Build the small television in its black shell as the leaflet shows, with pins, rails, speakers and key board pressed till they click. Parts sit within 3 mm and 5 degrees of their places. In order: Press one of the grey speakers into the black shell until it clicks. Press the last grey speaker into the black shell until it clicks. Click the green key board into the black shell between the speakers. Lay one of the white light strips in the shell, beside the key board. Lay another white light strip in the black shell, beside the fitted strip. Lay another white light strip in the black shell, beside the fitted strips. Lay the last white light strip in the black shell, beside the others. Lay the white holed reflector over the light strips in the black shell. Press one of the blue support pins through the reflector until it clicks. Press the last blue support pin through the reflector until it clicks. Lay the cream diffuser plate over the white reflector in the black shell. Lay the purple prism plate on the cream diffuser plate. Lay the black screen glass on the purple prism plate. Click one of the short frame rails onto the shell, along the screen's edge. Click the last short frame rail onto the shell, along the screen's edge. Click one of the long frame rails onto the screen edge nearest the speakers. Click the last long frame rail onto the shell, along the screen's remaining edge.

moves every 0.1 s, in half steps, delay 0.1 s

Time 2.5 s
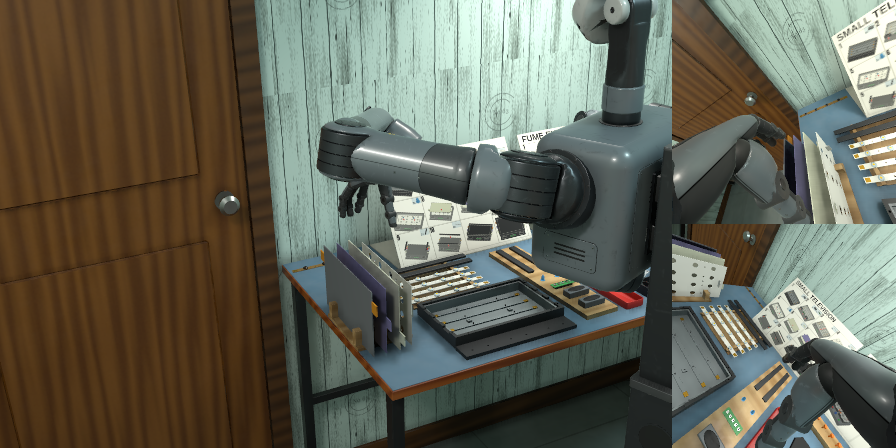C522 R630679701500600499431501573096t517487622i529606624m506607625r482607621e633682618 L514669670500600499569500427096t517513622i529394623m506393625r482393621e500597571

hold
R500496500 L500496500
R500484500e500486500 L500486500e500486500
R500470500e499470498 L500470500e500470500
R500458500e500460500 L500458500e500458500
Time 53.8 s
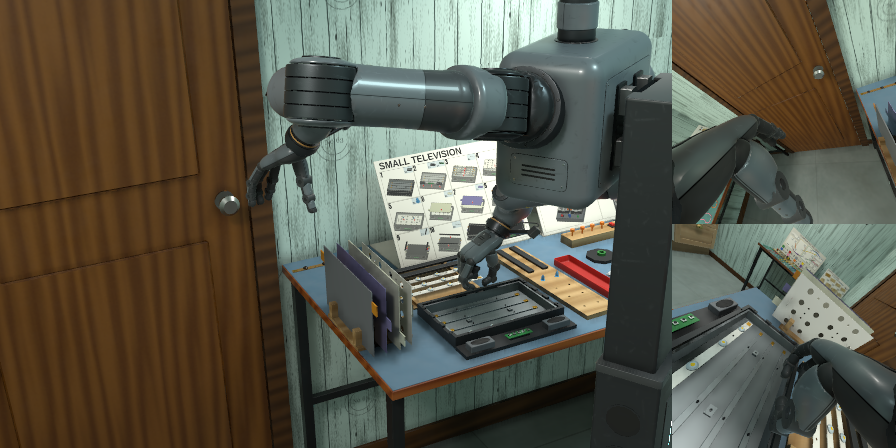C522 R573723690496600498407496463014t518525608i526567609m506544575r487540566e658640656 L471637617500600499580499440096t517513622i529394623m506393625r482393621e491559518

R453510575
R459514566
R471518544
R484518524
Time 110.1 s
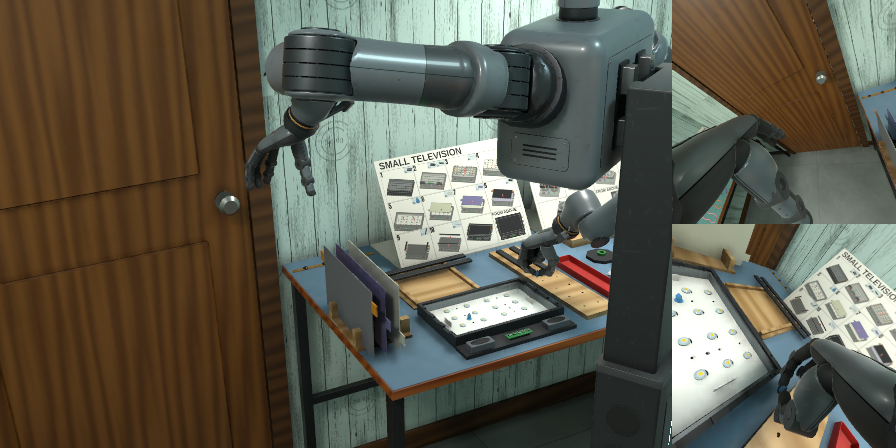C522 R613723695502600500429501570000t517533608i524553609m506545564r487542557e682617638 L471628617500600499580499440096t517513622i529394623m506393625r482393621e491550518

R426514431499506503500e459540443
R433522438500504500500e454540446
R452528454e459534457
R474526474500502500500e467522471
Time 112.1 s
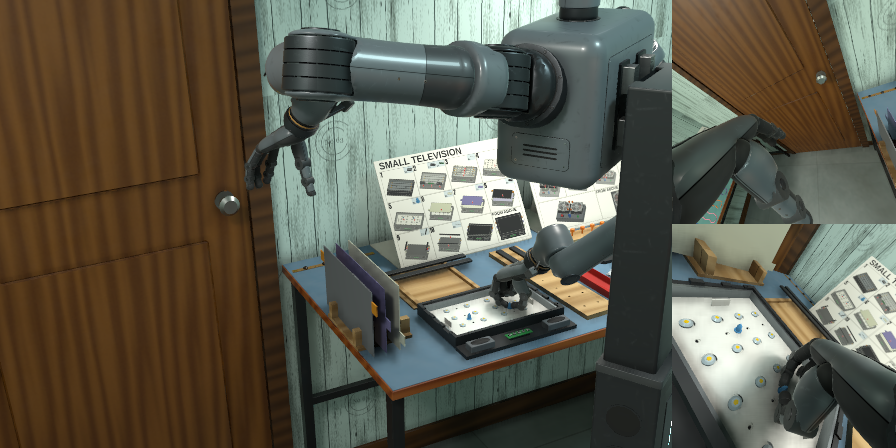C522 R594734677501600500432500573000t516533607i524552608m506545564r487542557e666630621 L471628617500600499580499440096t517513622i529394623m506393625r482393621e491550518

hold
R503516501m500499502r500500502
R503512501
R503506501
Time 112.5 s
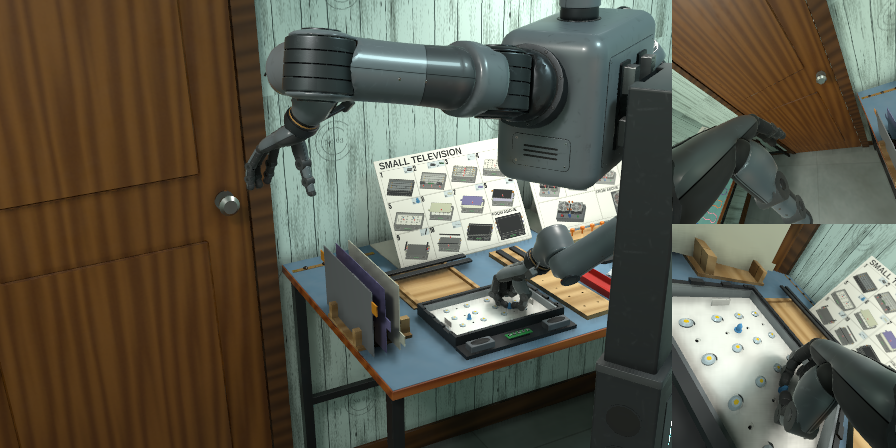C522 R594735677501600500432500573000t516533606i524552607m506544566r487542558e666630621 L471628617500600499580499440096t517513622i529394623m506393625r482393621e491550518

R503502501
R503498501
hold
hold
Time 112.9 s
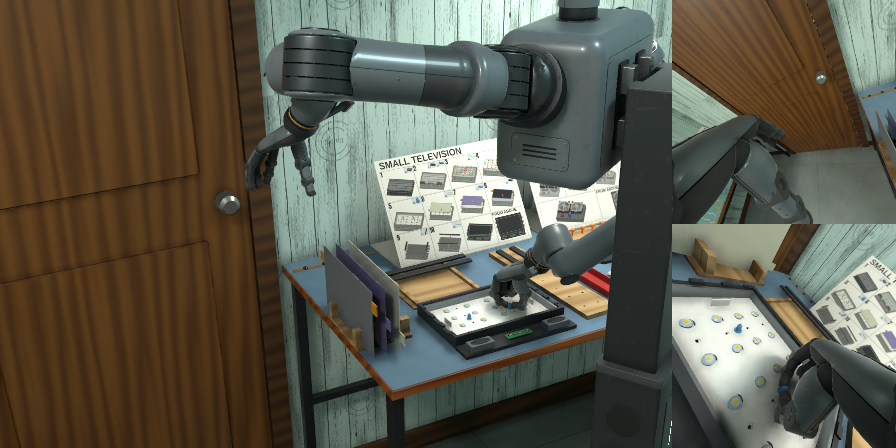C522 R594734677501600500432501573000t517533607i524553608m506544567r487542559e667630621 L471628617500600499580499440096t517513622i529394623m506393625r482393621e491550518

Rt501503499i500497499
Rt500501500i500499500
R501498502t500499500i500501500
Rt500498500
Rt500498500i500502500
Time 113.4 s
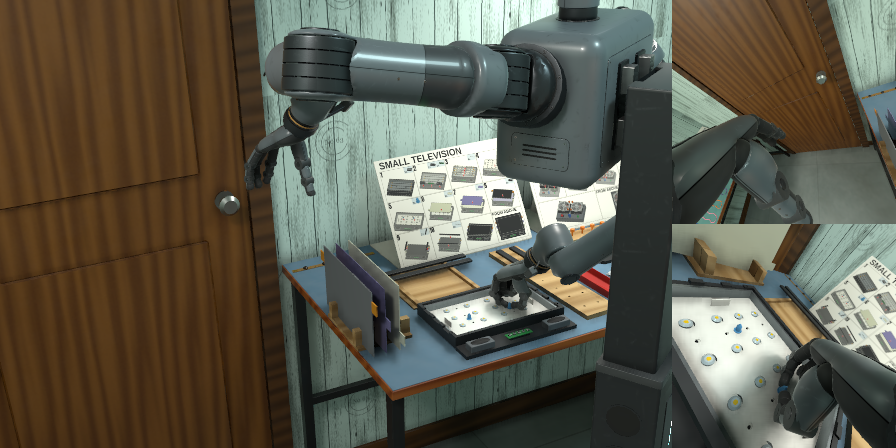C522 R594734677501600500432501573000t517533608i525553609m506544567r487542559e667630621 L471628617500600499580499440096t517513622i529394623m506393625r482393621e491550518

Rt500497500i500503500
Rt500495500i501508500m500500501r500500501
Rt500494500i501510500m500500504r500499504
Rt500498500m500500506r500499505
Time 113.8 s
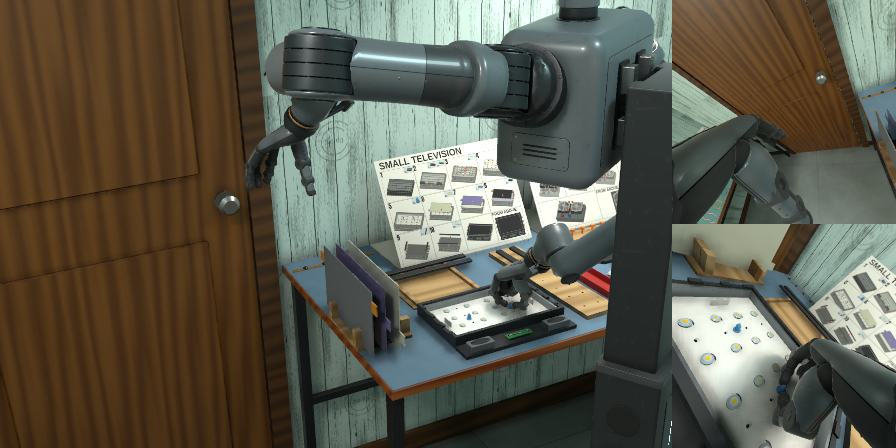C522 R595734677501600500432501574004t517530608i525557608m506544567r487542559e667630621 L471628617500600499580499440096t517513622i529394623m506393625r482393621e491550518

Rm500500506r500499505
Rr500499504
Rm500500502
R500496500
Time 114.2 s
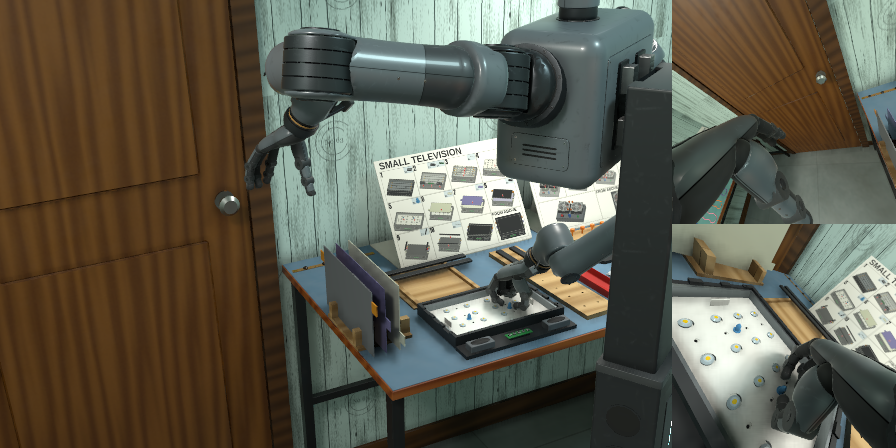C522 R595734677501600500432501574010t517527608i526565609m506544574r487540566e667630621 L471628617500600499580499440096t517513622i529394623m506393625r482393621e491550518

R499478498m500500501
R496460498
R483450496
R472450496
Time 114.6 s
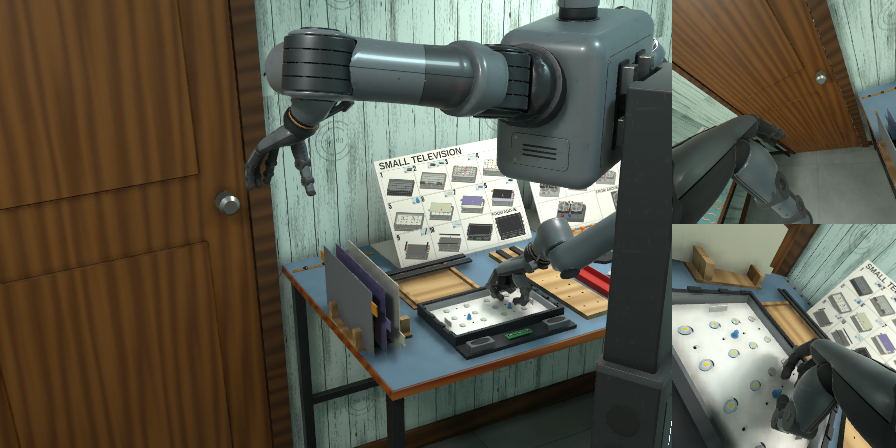C522 R594729677501600500432501574010t517527608i526565609m506544575r487540566e670628622 L471628617500600499580499440096t517513622i529394623m506393625r482393621e491550518

R472462496
R479476497e506498517
R489488497e504498514
Re500500504
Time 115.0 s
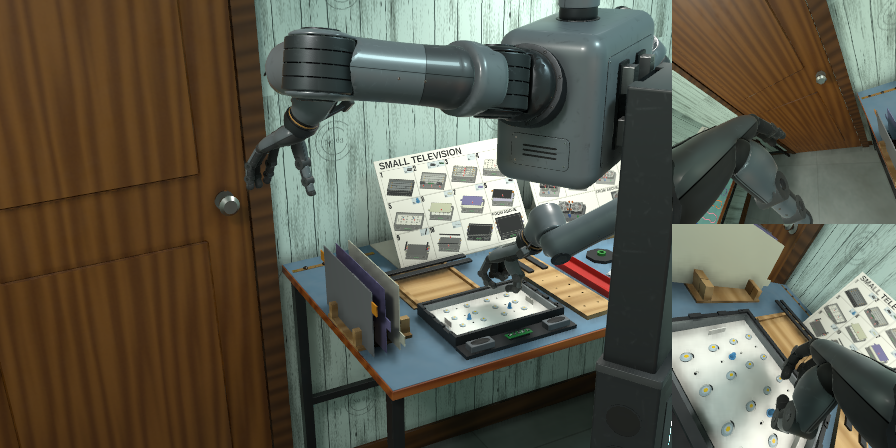C522 R588721676501600500432501573010t517527608i526565609m506544575r487540566e673626626 L471628617500600499580499440096t517513622i529394623m506393625r482393621e491550518

hold
hold
Ri500500501
Rt500497504i500505506m500500504
Rt499487512i501517514m500506522
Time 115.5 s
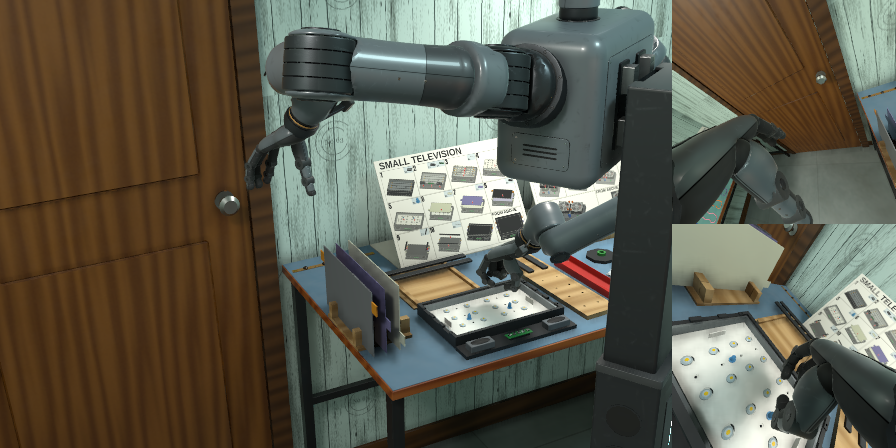C522 R588720676501600500432501573011t517527608i526565609m506544575r487540566e673626626 L471628617500600499580499440096t517513622i529394623m506393625r482393621e491550518

Rt500476515i503531514m500529542
Rt501469510i503530508m500552542
Rt501473502i502522500m500554524
Rm500533506
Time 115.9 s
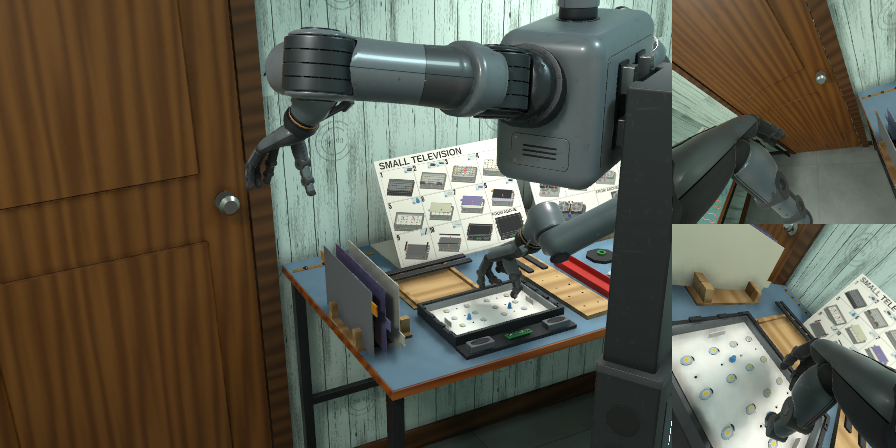C522 R588721676501600500432501573063t517504623i528597625m506570618r487540566e673626626 L471628617500600499580499440096t517513622i529394623m506393625r482393621e491550518

Rm500516500
hold
Rt500499500
R498486501t500511502i499491502m500493500
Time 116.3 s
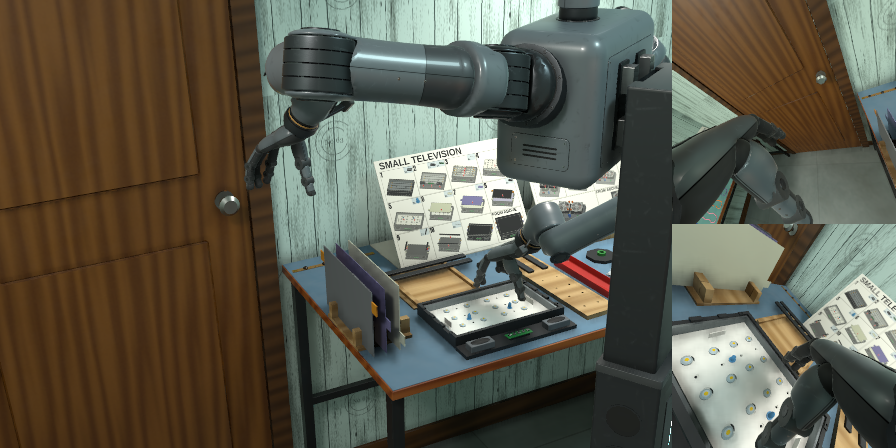C522 R588720676501600500432501573096t517488622i529606623m506606625r487540566e673626626 L471628617500600499580499440096t517513622i529394623m506393625r482393621e491550518

R496458500500498500500t500517502i499485502m500488500
R486432497501492502500t500516501i499486501m500488500
R468416494500484504500t500511500i499490500m500488500
R451412493501474509500t500511500i499491500m500488500
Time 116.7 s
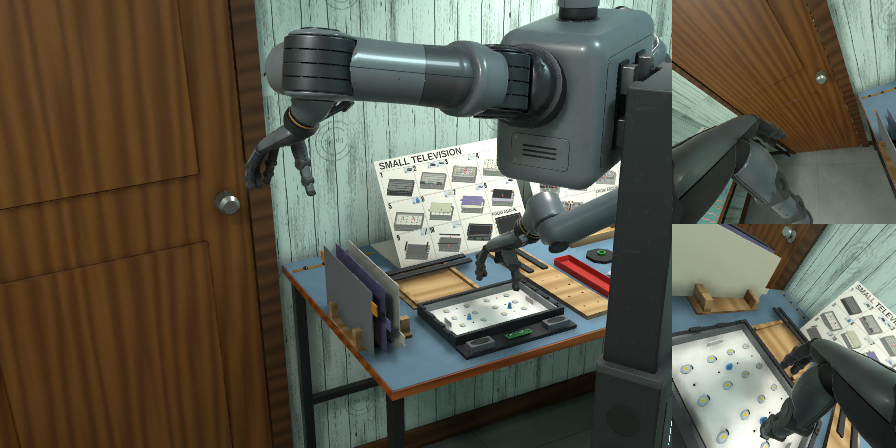C522 R586710676500600501429500571072t517504624i528591625m506594625r487540566e678622631 L471628617500600499580499440096t517513622i529394623m506393625r482393621e491550518

R434420492502466511500t500513500i499490500m500488500
R421432491503460512500t500513500i499490500m500488500
R411444490503454512500t500510500i499490500m500488500
R406454490504452514500t500509500i499488500m500488500
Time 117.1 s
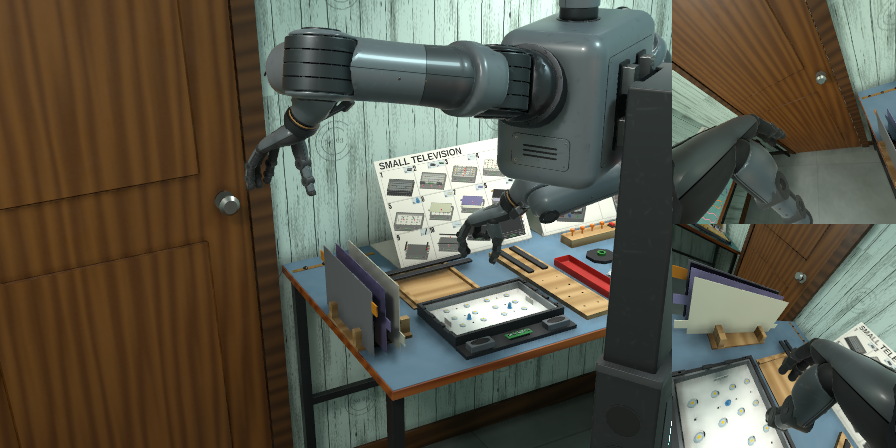C522 R570693674492600502413492549043t517519624i526579625m506578625r487540566e678619649 L471628617500600499580499440096t517513622i529394623m506393625r482393621e491550518

R402464491502450515500t500509500i499486500m500488500
R398472491502448518500t500510500i499486500m500487500
R396480492503448517500t500506500i499492500m500494500
R395486491503446517500t500504499i500496499m500495499
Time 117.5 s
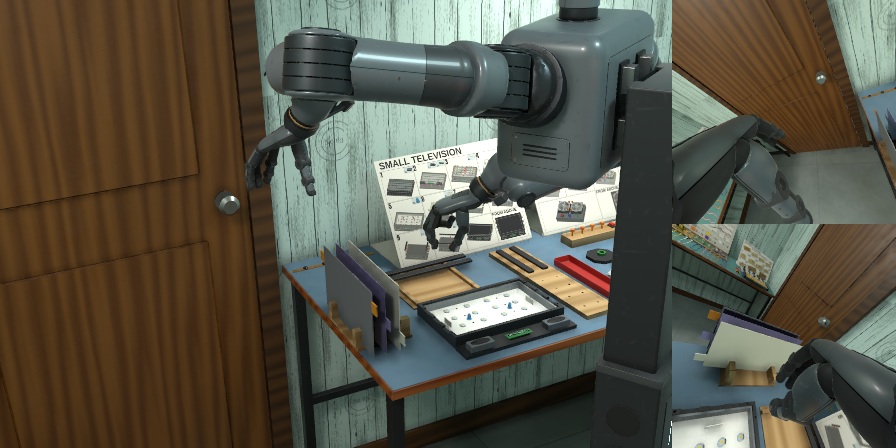C522 R551687671482598500403482518020t517528624i525564626m506565625r487540566e668619667 L471628617500600499580499440096t517513622i529394623m506393625r482393621e491550518

R395494491503446517500i500497499
R397502494502448518500t500506499i500496499m500496499r500500499
R400510495501450516500t499500500i500499500m500501500r500500501
R417516500501458513500t500502500i500499500m500499500r500500499
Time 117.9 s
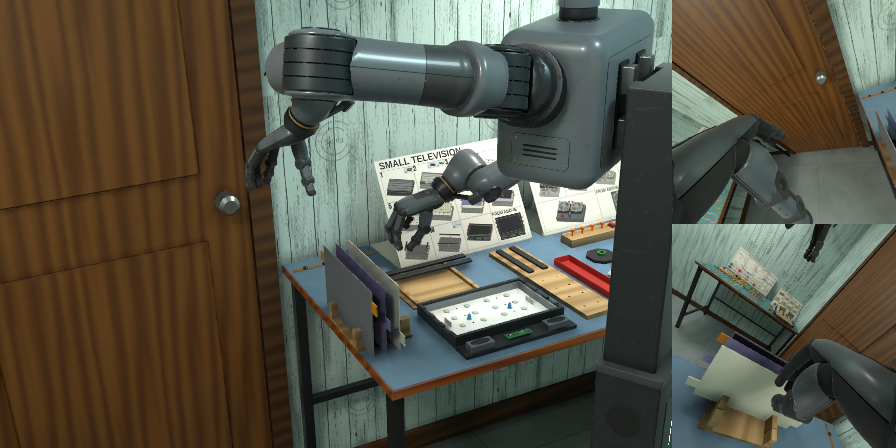C522 R528685668471595493407470479009t517533623i525558624m506560624r487540566e645613689 L471628617500600499580499440096t517513622i529394623m506393625r482393621e491550518

R443520503503472508500t500499500i500502500m500500501r500500501
R469518500500484504500
R489508497
hold
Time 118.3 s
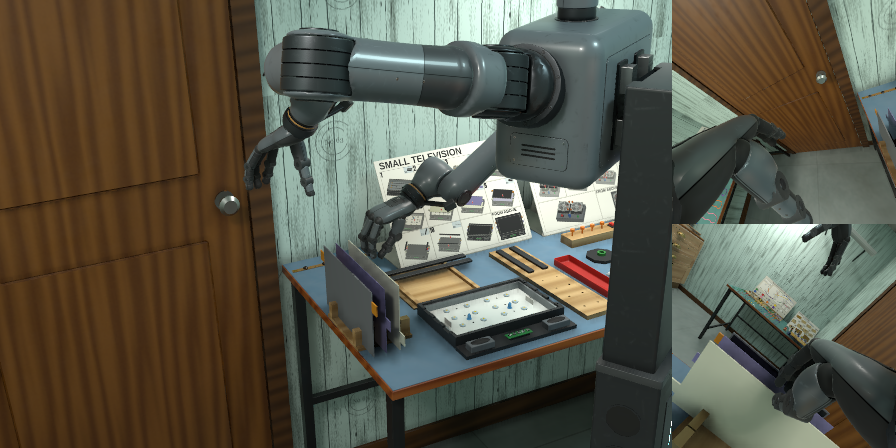C522 R514689668467593487417464458009t517534623i525559624m506559625r487540567e623605698 L470628617500600499580499440096t517513622i529394623m506393625r482393621e491550518

hold
hold
R492510503501500502500
R488520503500498504500
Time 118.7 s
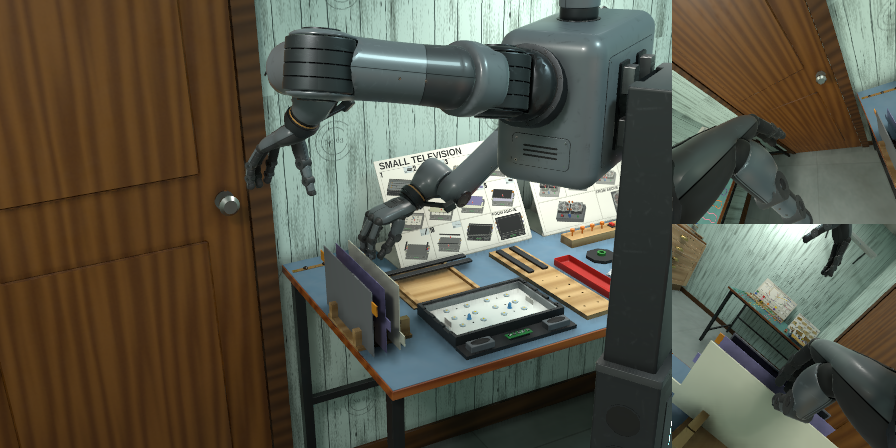C522 R514689667466593486417464458009t517534623i525560624m506559625r487540567e623605698 L471628617500600499580499440096t517513622i529394623m506393625r482393621e491550518

R492524503500498504500
R498522501
R502522499
R502520499
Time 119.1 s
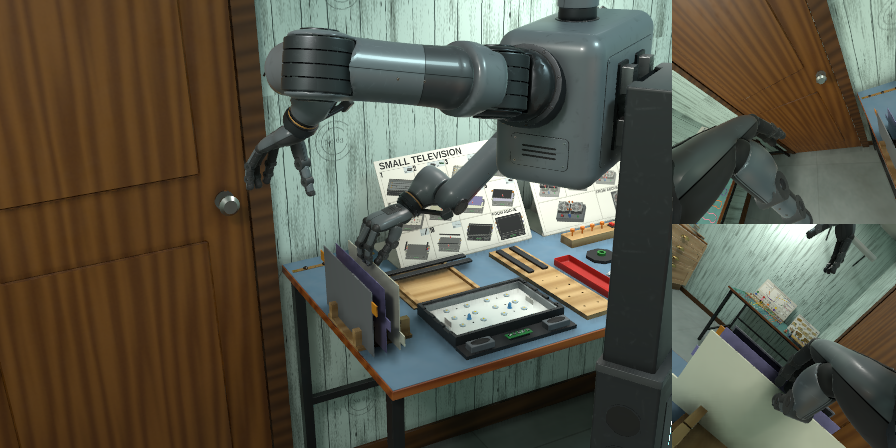C522 R512694668464592486418462457009t517534623i525560624m506559625r487540567e620608697 L471628617500600499580499440096t517513622i529394623m506393625r482393621e491550518

R500514500
hold
hold
hold
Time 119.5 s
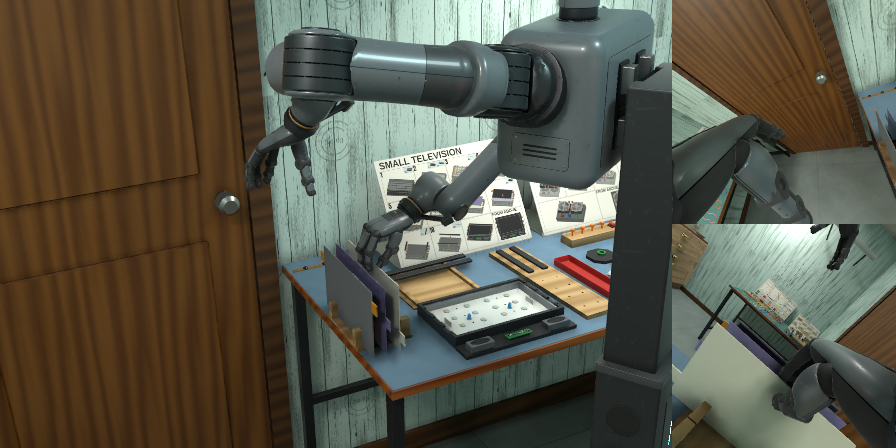C522 R512697668464592487418462457009t517534623i525560624m506559625r487540567e619609695 L471628617500600499580499440096t517513622i529394623m506393625r482393621e491550518

Rt500501500i500498500m500496499
Rt500503500i500496500m500494499
Ri500496500m500495500
Rt500503500i500495500m500496500
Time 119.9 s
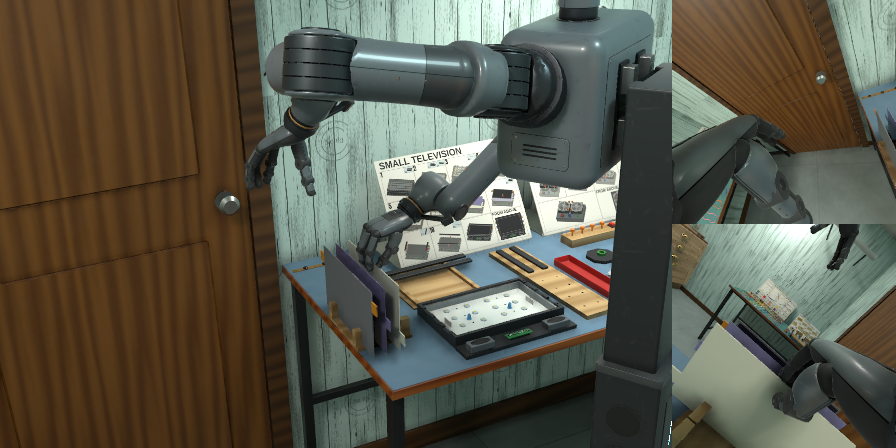C522 R512697668464592487418462457004t517535623i524557625m506555624r487540567e619609696 L471628617500600499580499440096t517513622i529394623m506393625r482393621e491550518

Rt500503500i500495500m500497500
Rt500501501
Rt501507498i500497498m500497498r500500499
Rt502515494i499493497m500493496r500500497
Rt503522490i499490495m500490494
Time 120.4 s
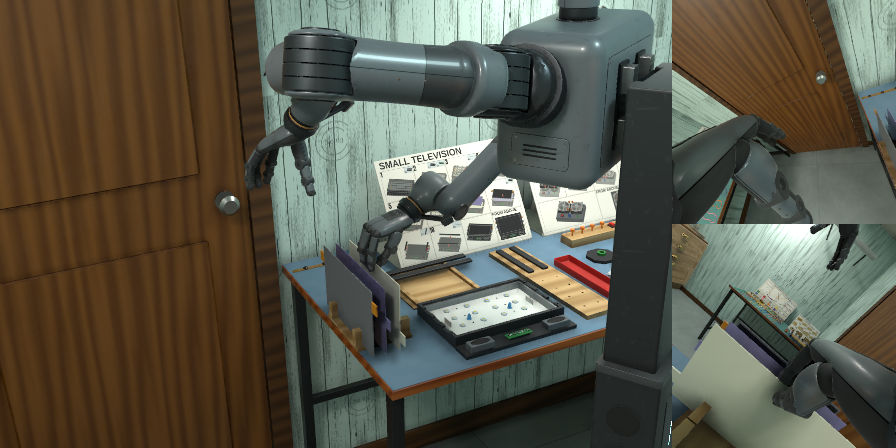C522 R512696668464592487418462457000t517538623i524554625m506552624r487540566e619609696 L471628617500600499580499440096t517513622i529394623m506393625r482393621e491550518

Rt502520491r500500497
Ri499488495m500489494r500500497
Rr500500497
Rt502520492m500489495r500500497
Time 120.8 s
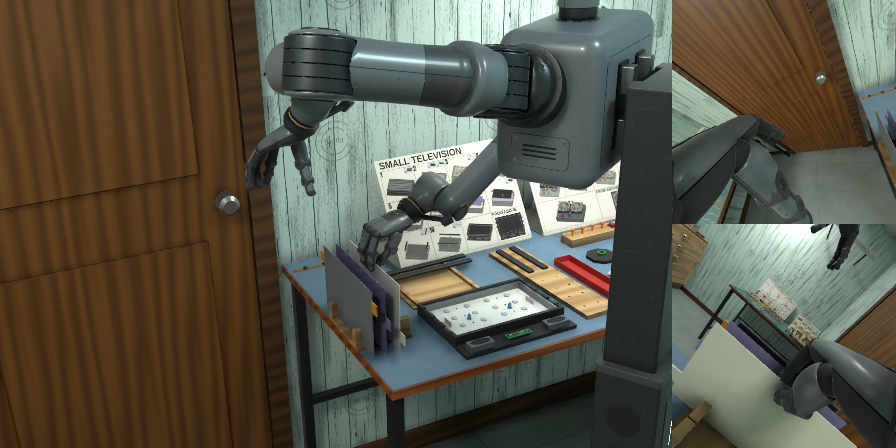C522 R512697668464593487418462457000t517539622i524553624m506552624r487540563e619609696 L471628617500600499580499440096t517513622i529394623m506393625r482393621e491550518

Rr500500497
R500498500
R500496500r500501498
R500494500
R500488500501500497500
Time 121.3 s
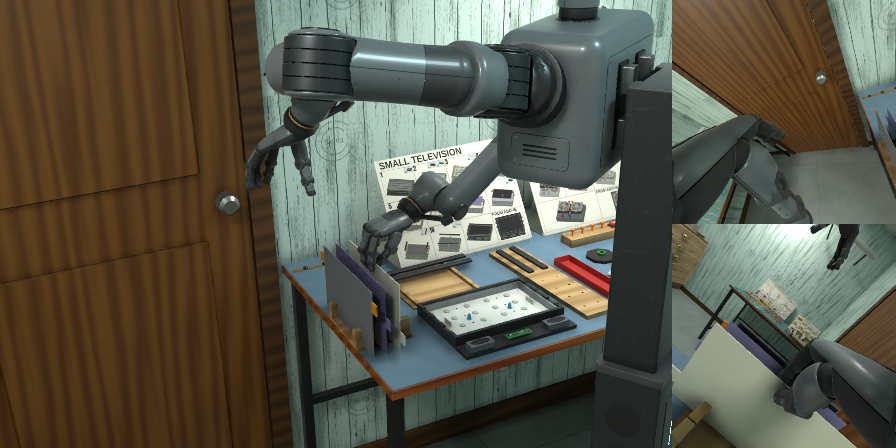C522 R512696668464593487418462457000t517539623i524553624m506551624r487541558e620609696 L471628617500600499580499440096t517513622i529394623m506393625r482393621e491550518

R499476498506500487500r500501499
R496462498510500475500
R495450496511500469500
R499446498511502469500
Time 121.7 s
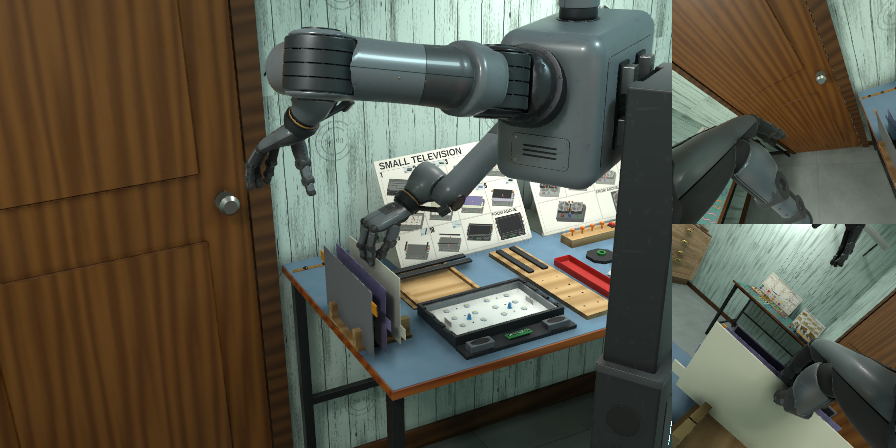C522 R512692668473596490415472456000t517539623i524553624m506551624r487542557e617603699 L471628617500600499580499440096t517513622i529394623m506393625r482393621e491550518

R507446500508506471500
R522450501506510475500e479420520
R543464501502518480500
R559478503498528485500
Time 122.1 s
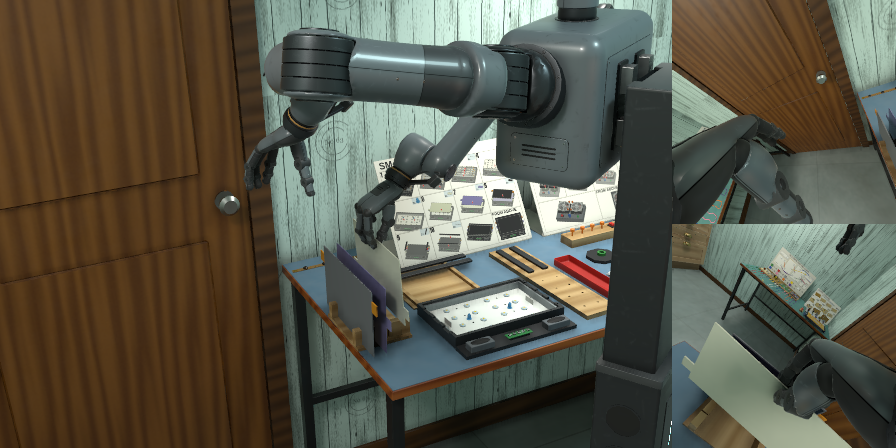C522 R515680668495600498409494460000t517539623i524552624m506551624r487542557e612584706 L470628617500600499580499440096t517513622i529394623m506393625r482393621e491550518

R566488503494532487500
R561492504494534487500
R556498503496534486500
R550500501496534486500
